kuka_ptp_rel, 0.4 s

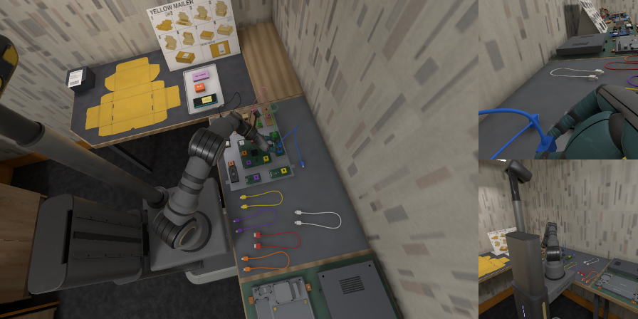R joints -42 54 18 90 103 -85 30, 467 258 68, 82 -4 -57, -3 -100 2, 9, tips 13 23 105, 13 51 106, 5 38 55. Torso joints 531. Base. Camera 312 -133 903, -2 41 -91, 97 -22 -12

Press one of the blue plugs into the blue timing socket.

PTP_REL {A1 -0.03, A2 0.67, A3 -0.15, A4 -0.27, A5 -0.21, A6 0.22, A7 0.35}
GRIP(0.0)
SET_thumb({thumb_x -1.8, thumb_y -0.6, thumb_z -0.2})
